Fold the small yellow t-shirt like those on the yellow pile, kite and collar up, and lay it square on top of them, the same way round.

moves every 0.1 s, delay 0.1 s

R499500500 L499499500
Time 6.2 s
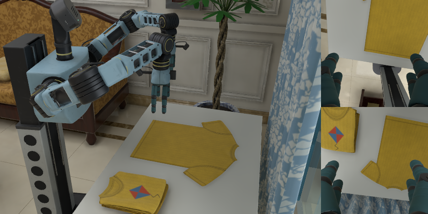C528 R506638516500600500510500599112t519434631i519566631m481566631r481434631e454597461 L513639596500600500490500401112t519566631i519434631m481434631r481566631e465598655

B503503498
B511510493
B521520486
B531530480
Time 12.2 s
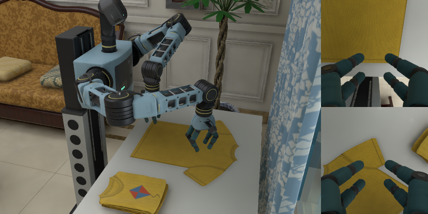C528 R544676499499600500408500461033t519475631i519524631m481524631r481476631e474620468 L495677550500600500473500404032t519524631i519476631m481476631r481524631e523594615

R501516497500478499500 L485515488
R501516497500477499500 L485515488
R500516497500477500500 L485516488
R500516497500477500500 L485516488
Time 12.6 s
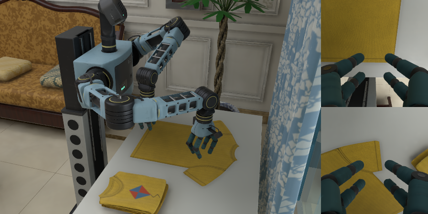C528 R544682498500600500422500438033t519475631i519524631m481524631r481476631e474623467 L490683545500600500473500404032t519524631i519476631m481476631r481524631e521597608

R500516498500478500500 L486516488
R500516498500478499500 L486516489
R500516498500478499500e501505500 L487516489
R500517498500478499500e503505501 L487516489
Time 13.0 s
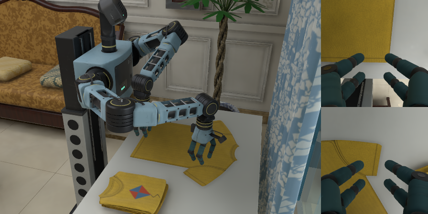C528 R544688497500600500441500419033t519475631i519524631m481524631r481476631e474625467 L486688541500600500473500404032t519524631i519476631m481476631r481524631e518600601

R500516499499479500500e502505501 L489515490
R500515499499481500500e502506501 L490514492
R500512500500483500500e502505501 L492512493
R500510500500486500500e502504501 L493510494
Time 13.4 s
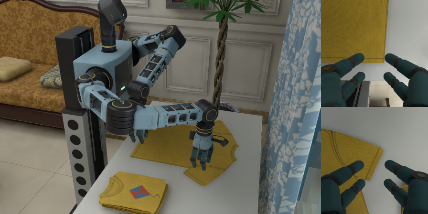C528 R545693496500600500459500409033t519475631i519524631m481524631r481476631e475626467 L483693538500600500473500404032t519524631i519476631m481476631r481524631e517602597

R500508500500489499500e501503501 L494508495e500512493
R500506500500492499500 L495506497e503513496
hold
R499501501500498500500
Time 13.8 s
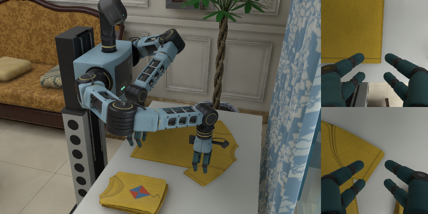C528 R545696496500600500472500404033t519475631i519524631m481524631r481476631e475627467 L481696536500600500473500404032t519524631i519476631m481476631r481524631e516607594

hold
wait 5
R499498502 L499499502
hold
hold
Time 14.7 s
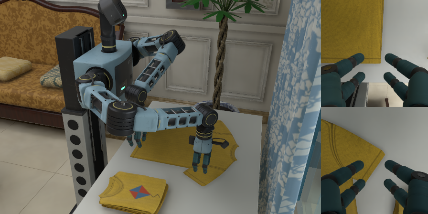C528 R545696496500600500473500404033t519475631i519524631m481524631r481476631e475627467 L481696536500600500473500404032t519524631i519476631m481476631r481524631e516607594

hold
R499502501500501500500 L499502502
R499505502500503500500 L499505502
R499509502500506500500 L499509502
R498512503500508500500 L500512501e503512497
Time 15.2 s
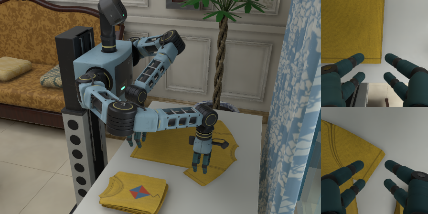C528 R545697496500600500470500405033t519475631i519524631m481524631r481476631e475628467 L480697536500600500473500404032t519524631i519476631m481476631r481524631e516607594

R498514503500509500500 L500514501e505516498
R498515503500510500500 L499515501e505519497
R498515502500510500500 L499516501e505519498
R498515502499510500500 L499516502e504517498
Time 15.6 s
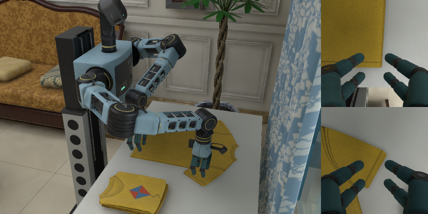C528 R544702496500600500460500408033t519475631i519524631m481524631r481476631e475629468 L481702536500600500473500404032t519524631i519476631m481476631r481524631e517611593

R497515502499510500500 L499516502e503517498
R498515503500510499500 L499515502e503515499
R498515503500510499500 L499515501e503516499
R498514502500510500500 L499514501e503517499
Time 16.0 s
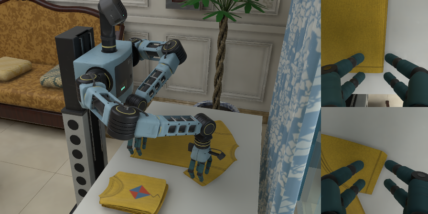C528 R544707497500600500450500414033t519475631i519524631m481524631r481476631e476631468 L481707536500600500473500404032t519524631i519476631m481476631r481524631e518617593

R498512502500508500500 L499512501e503516500
R499508502500506500500 L499509501e503514501
R499505502 L499505501e502509501
Le501506500
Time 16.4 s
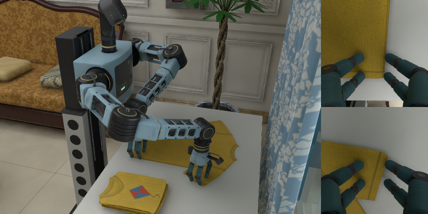C528 R544712497500600500442500419033t519475631i519524631m481524631r481476631e476634468 L480712536500600500473500404032t519524631i519476631m481476631r481524631e520623593

R499500501
hold
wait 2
R499500501 L500501501
R499501501 L500502501e501507500
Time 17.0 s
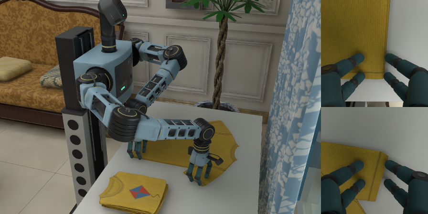C528 R543712497500600500441500419033t519475631i519524631m481524631r481476631e476633468 L480712536500600500473500404032t519524631i519476631m481476631r481524631e520624593

Le502509501
L499501501
hold
hold
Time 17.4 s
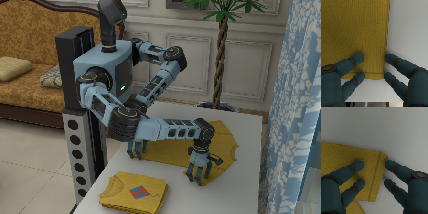C528 R543712497500600500441500419033t519475631i519524631m481524631r481476631e476633468 L480712536500600500473500404032t519524631i519476631m481476631r481524631e520625593

R499501501t500500501 L499502501
R499502501 L500503501e503508503
R499503501 L500504501e502512501
R499504501 L500505501e504513504
hold
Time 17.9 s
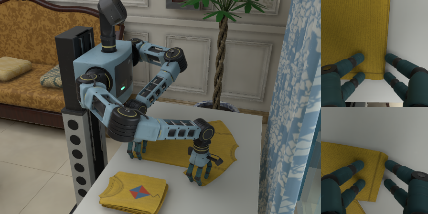C528 R543712497500600500441501419033t519476631i519524631m481524631r481476631e476633468 L480712536500600500473500404032t519524631i519476631m481476631r481524631e521628594

R499504500
R499504500r500499500 Lm500499501
Li500499501
hold
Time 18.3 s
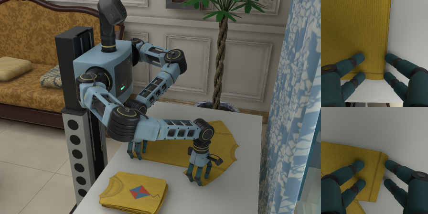C528 R544712498501600501441501419032t519476631i519524631m481524631r481476631e476634468 L480712536500600501473501404031t519524631i519476631m481476630r481524631e521629594

Lm500499502
Rt500505500i500494500m500494500r500504500 L500504501t500495500i500504501m500503501r500495500
R500502501 L500503502e503506502
R501502502 L500503503t500495500i500504500m500504500r500495500e504510505
R501502503t500505500i500494500m500494500r500504501 L500503503t500495500i500505500m500504500r500495500e505512506
R501502503t500505500i500495500m500494500r500504501 L500503503t500495500i500505500m500504500r500495500e504510505
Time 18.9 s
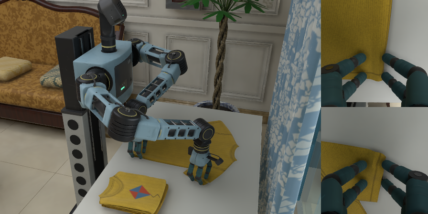C528 R544712498501600501442501419021t519481631i519519631m481519631r481480631e477634469 L481712537500600501473501404023t519519631i519480631m481479631r481519631e522631595

R501502503i500495500r500504501 L501503504t500495500r500495500
Rt500504500i500494500m500494500r500504500 L501503504t500495500i500504500m500504501r500495500
R501502503t500504500i500495500m500494500r500505500 L501503504t500495500i500504500r500495500
R501502503t500504500i500495500m500494500r500505500 L500503504t500495500i500504501m500503501r500495500
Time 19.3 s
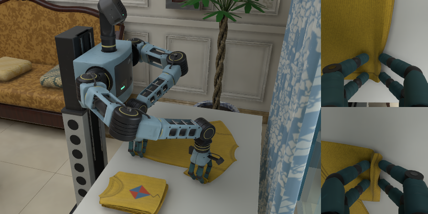C528 R544712499500600501442501419012t519486631i519513631m481513631r481484631e478634469 L481712538500600500473500404013t519513631i519484631m481483630r481514631e523632596

R501502503t500504501i500494500m500494500 L500503504t500494500i500504501m500504501r500495500
R501502502t500504501i500494500m500494500r500504501 L500503503t500494500i500504501r500495500
Rt500504500i500494499m500494499r500504500 L500503502t500494500i500505500m500504500r500495500
Rt500505500i500493499m500493499r500505500 Lt500494499i500505500m500504500r500495500
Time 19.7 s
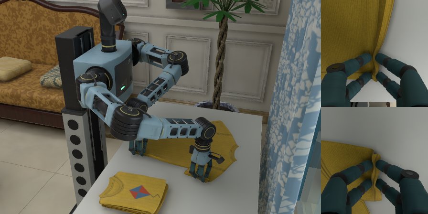C528 R545712500500600500442501419003t519490631i519509632m481507632r481489631e478634470 L481712539500600500473500404003t519507632i519488631m481488631r481509631e523631597

Rt500500499i500492499m500493499r500506500 Lt500493499i500506500m500505500r500494500
Ri500497499 Lt500495499i500501500r500494500
R499503500t500507497i500488495m500489495r500509496 Lt500498499m500505500r500493499
Rt500520491i500473483m500472483r500526485 Lt500491496i500511496m500510496r500489495
Rt500529483i500460468m500460467r500539470 Lt500480488i500528484m500527485r500472482
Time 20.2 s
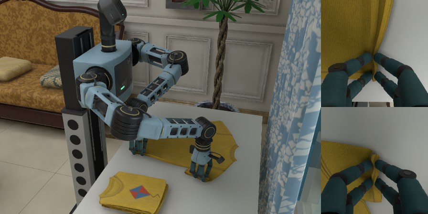C528 R545712500500600501442501419002t519490631i519508633m481507633r481490632e479634470 L481712539500600500473500404001t519505633i519488632m481489632r481507633e523631597

Rt500531479i500457462m500457461r500542465 Lt500471480i500541470m500539471r500460467
Rm500458462 Lt500468477i500543465m500542466r500458462
Ri500458463 Li500543466
hold
R499501501t500530480 L500503502
R500494501499498500500 L500500502
R500486502499497500500 L500496502
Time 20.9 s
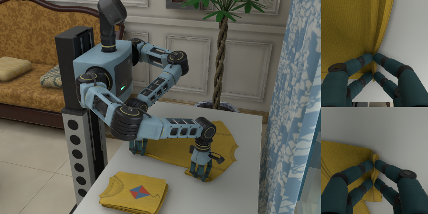C528 R545712500500600500442500419000t519491631i519507632m481505632r481490631e478634470 L481712539500600500473500404000t519505632i519490631m481490631r481505632e524631597

R501479504500495500500 L500494503500500500500
R500477506500494500500 L500493503
R501478508500494500500 L500493504
R502480510500494500500 L500493504
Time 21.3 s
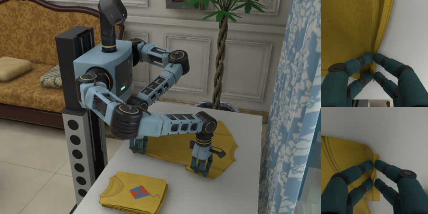C528 R545706501500600500446500416000t519491631i519507632m481505632r481490632e478632469 L481710539500600500473500404000t519505632i519490631m481490631r481505632e524630598

R503481512500494500500 L501494504
R503481514500494500500 L501494505
R503482515500494500500 L501495506
R504483517500494500500 L501495506
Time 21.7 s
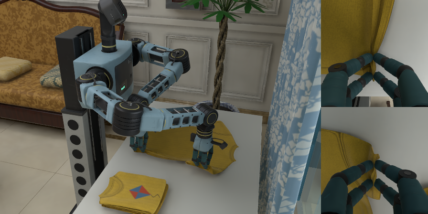C528 R547699505500600500453500412000t519491631i519507632m481505632r481490631e480629471 L482708541500600500473500404000t519505632i519490631m481490631r481505632e525629599

R505485519500494500500 L501495506
R505485521500494500500 L501495507
R505486522500494500500 L501496508
R505488522500494500500 L501496508
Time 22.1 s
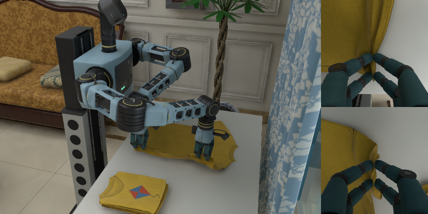C528 R548694512500600500460500408000t519491631i519507632m481505632r481490631e483627473 L482706543500600500473500404000t519505632i519490631m481490631r481505632e526628601

R506489524500494500500 L502497508
R507491524500495500500 L502497508
R507492526500495500500 L502497509
R507493526500494500500 L502498509
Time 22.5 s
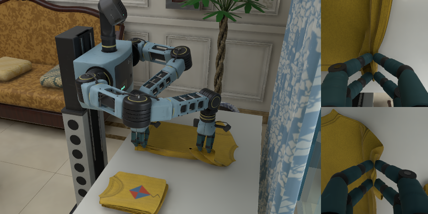C528 R551690519500600500466500406000t519491631i519507632m481505632r481490631e487626478 L483705545500600500473500404000t519505632i519490631m481490631r481505632e528627603

R507494527500494500500 L501498509
R506496525500494499500 L501499508
R504498519 L501499506
R502499510
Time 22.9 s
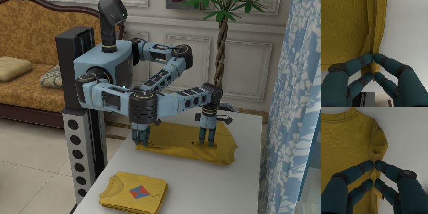C528 R553689527500600500472500404000t519491631i519507632m481505632r481490631e491626482 L484705548500600500473500404000t519505632i519490631m481490631r481505632e528626604

hold
hold
hold
hold
R502500510500498500500 L500500504
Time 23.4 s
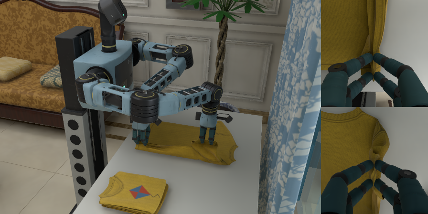C528 R553689528500600500472500404000t519491631i519507632m481505632r481490631e492626483 L484705548500600500473500404000t519505632i519490631m481490631r481505632e529626605

R504500518500496500500e511499514 L501500507
R506501525500494500500e514499519 L502500509
R507502527500494500500 L502500509
R507504527500494500500 L502500509
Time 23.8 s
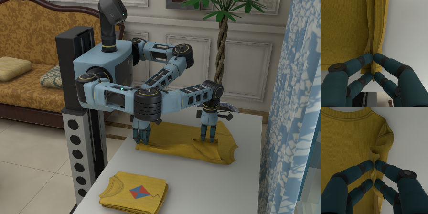C528 R555689534500600500477500403000t519491631i519507632m481505632r481490631e494625486 L484705550500600500473500404000t519505632i519490631m481490631r481505632e529626606

R506505525500494500500 L501500508
R506507524500494500500 L501501508
R506508524500494499500 L501502508
R506510523500494499500 L502503508
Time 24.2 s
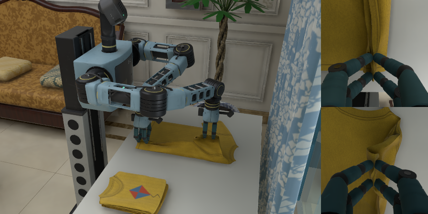C528 R558692543500600500484500401000t519491631i519507632m481505632r481490631e499627495 L485705553500600500473500404000t519505632i519490631m481490631r481505632e531626609

R505511521500494499500 L501503508
R505512520500494500500 L501503507
R504513518500494500500 L501503506
R504514517500494500500 L501503505
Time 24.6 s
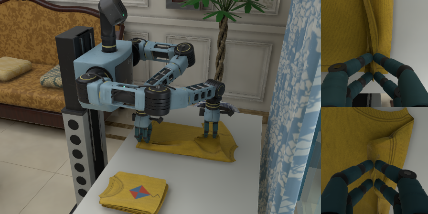C528 R559695549500600500491500400000t519491631i519507632m481505632r481490631e502629499 L486706555500600500473500404000t519505632i519490631m481490631r481505632e531626610

R503515515500494499500 L501504505
R503516513500494499500 L500504505
R502516512500494499500 L500504504
R502517510500494499500 L500504503
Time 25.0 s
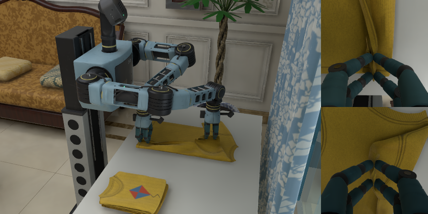C528 R561701554500600500498500400000t519491631i519507632m481505632r481490631e504632505 L486708556500600500472500404000t519505632i519490631m481490631r481505632e532626611

R501517508500494500500 L500505503
R500518505500494500500 L500505502
R500517504500495500500 L500505502
R500512502500496499500
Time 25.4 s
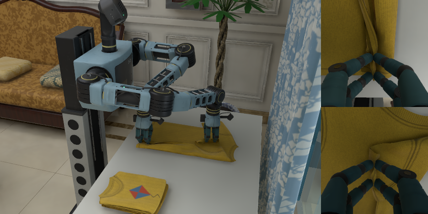C528 R561708557499600500505500400000t519491631i519507632m481505632r481490631e504636509 L486710557500600500473500404000t519505632i519490631m481490631r481505632e532627611

hold
L499500500
R499500500
hold
hold
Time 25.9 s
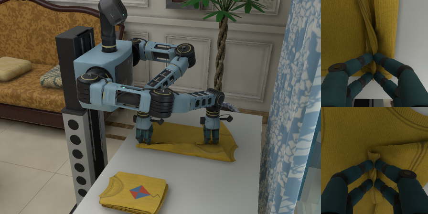C528 R562710557500600500507500400000t519491631i519507632m481505632r481490631e504637509 L486710557500600500473500404000t519505632i519490631m481490631r481505632e532627611

hold
hold
R499500500 L499500500
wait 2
R498500498 L499500500
R498500496
R498501494
R498501493
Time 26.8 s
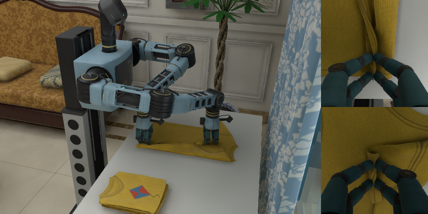C528 R561710556500600500507500400000t519491631i519507632m481505632r481490631e504637508 L486710557500600500473500404000t519505632i519490631m481490631r481505632e532627611

R498501493
R498500494
R499500496
hold
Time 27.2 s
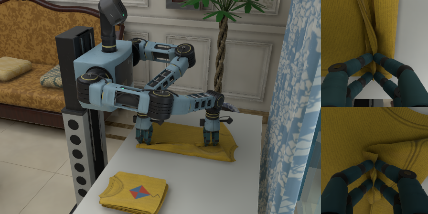C528 R561710554500600500507500400000t519491631i519507632m481505632r481490631e504637506 L486710557500600500473500404000t519505632i519490631m481490631r481505632e532627611

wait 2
R499500501i500459464m500459463r500541466 L499500501t500469478i500542467m500541468r500459464
R499500502t499521488i500469477m500469476r500531478 L500500502t500479486i500532479m500531479r500469477
R499500504t499501497i500494493m500495493r500507494 L500500503t500501496i500508494m500507494r500495493
R499499505t499486500i500515499m500516499r500488499 L501500505t500518499i500489500m500489500r500516499
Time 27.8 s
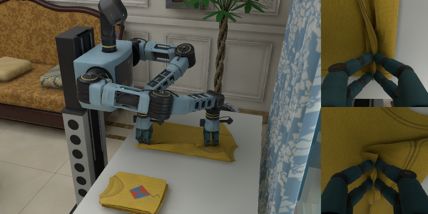C528 R561710554500600500507500400000t519491630i519508632m481506632r481490631e504637507 L486710557500600500473500404000t519506631i519490631m481490631r481506632e532627612

R499499506t499483500i500518499m500520499r500484500 L501499506t500520499i500485500m500485500r500519499
R498498507t500482501i500520500m500521500r500482501 L501498507t500520501i500481502m500482502r500521501
R498497508t500493501i500511501m500511500r500490501 L501498508t500508500i500490501m500490501r500511500
R498497508i500503500m500503500r500497500 L501497508t500501500i500497500m500497500r500504500
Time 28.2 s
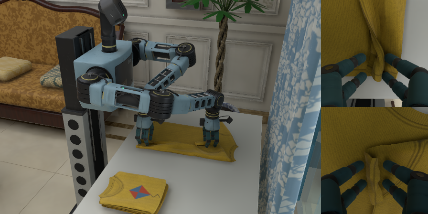C528 R561710556500600500507500400036t519473631i519525630m481525631r481475631e504637508 L487710560500600500473500404035t519526631i519475631m481475631r481525631e533627613

R499496508t500502501 L502497508t500499500i500502500m500502500r500498500
R499496508t500502500r500501500 L501496507t500495499i500510498m500510498r500490498
R499494508i500499500 L501495507t500490498i500518495m500518495r500482495
R499493508 L501493507t500500501i500499500m500499500r500501500
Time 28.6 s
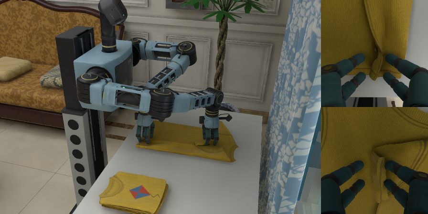C528 R561709559500600500507500400034t519475631i519525631m481525631r481475631e504636509 L488709562500600500473500404028t519523630i519479630m481479630r481521630e534626615

R498490507 L501491508
R498488507 L501489507
R498485506 L501485506t500502500
R499483505 L501483505
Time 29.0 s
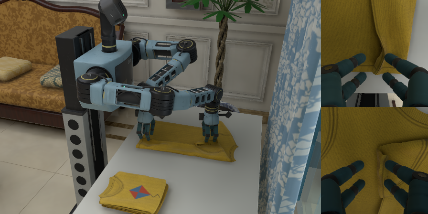C528 R560705561500600500507500400033t519476631i519524631m481525631r481475631e505634511 L488705564500600500473500404031t519524631i519477631m481477631r481523630e535623619

R499480504 L501480504
R499479503 L500479503
R499479502 L500480501
R499481501 L499482501
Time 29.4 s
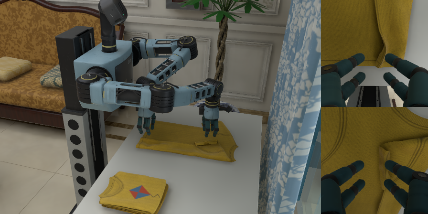C528 R560698563500600500507500400033t519476631i519524631m481525631r481475631e505631511 L489698566500600500473500404031t519524631i519476631m481476631r481524631e535620621

R499487500 L499488500
hold
hold
hold
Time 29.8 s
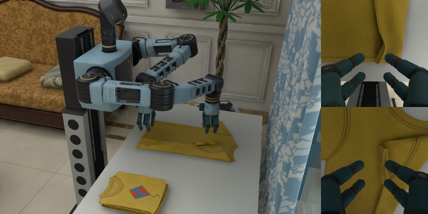C528 R561695563500600500507500400033t519476631i519524631m481525631r481475631e505630511 L489695565500600500473500404031t519524631i519476631m481476631r481524631e535619622

R498500497t500505500i500496500m500496500r500504500 L498500498t500495500i500504500m500504500r500496500
R497500494 L498501495
R496502489t500505500i500496500m500496500 L497502491i500504500m500504500
R495503486500499500500t500505500i500496500m500496500r500504500 L496503488t500495500i500504500m500504500r500496500
R495505483500498500500t500505500i500496500m500496500r500504500 L495505486t500496500i500504500m500504500r500496500
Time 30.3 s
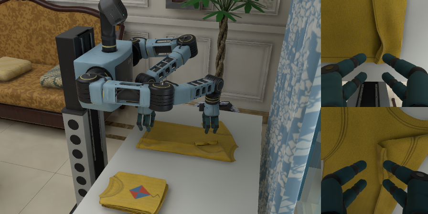C528 R560696560500600500507500400024t519481631i519521631m481521631r481479631e504630507 L488696564500600500473500404023t519519631i519480631m481480631r481520631e534619619

R495506482t500505500i500496500m500496500 L495506486t500496500i500504500m500504500
R495507483500498500500t500505500i500496500m500496500r500504500 L495508486t500496500i500504500m500504500r500496500
R495509484500498501500t500505500i500496500m500496500r500504500 L496509487t500496500i500504500m500504500r500496500
R495510486500498501500t500505500i500496500m500496500 L496510489t500496500i500504500m500504500
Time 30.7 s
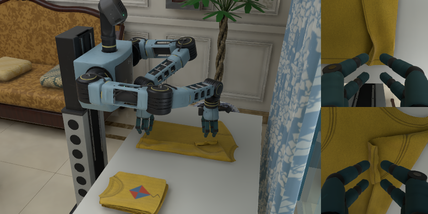C528 R559697555501600500509500400015t518486631i519517631m481517631r481482631e503630503 L487698559500600500473500404015t519515631i519484631m481484631r481517631e533621616

R496512488500498500500t500505500i500496501m500496501r500504501 L497511490t500495500i500504500m500504500r500496500
R496513490500498500500t500505500i500496501m500496501r500504501 L497513492t500496500i500504500m500504500r500496500
R497514491500498500500t500505500i500496500m500496500r500504500 L497514493t500495500i500504500m500504500
R497515493500498500500t500504500i500495500m500495500r500505500 L498516495t500495500i500504500m500504500r500496500
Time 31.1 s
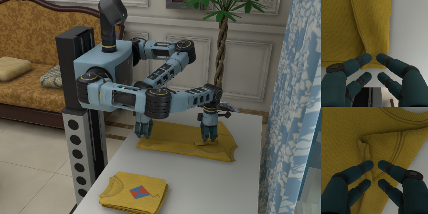C528 R558702550500600500512500401005t518492631i519513631m481513631r481487631e502632500 L486701555500600500472500404005t519510631i519488631m481488631r481513631e532623611

R498516495500498500500i500494500m500494500r500506500 L498516496t500495500i500498500m500498500r500496500
R498516497500498500500 L498517497t500497500
R499516498500498500500i500495500m500495500r500505500 L498516498r500496500
R499513499t500505498i500493497m500495498r500505498 L499513500r500496500
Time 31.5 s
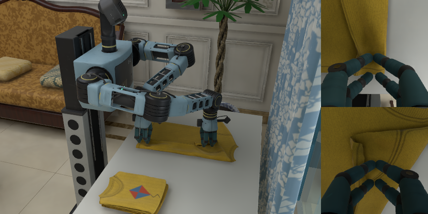C528 R557708548500600500515500401000t518495632i519508632m481507632r481492631e501635499 L486708553500600500473500404000t519504631i519488631m481488631r481508631e531627608

R499510500t500504498 L500510500t500496500
R499505500i500495497 Lr500496500
Rt500516492i500478488m500480489r500520489 Lr500496500
Rt500526484i500465474m500466475r500534475 L499500501
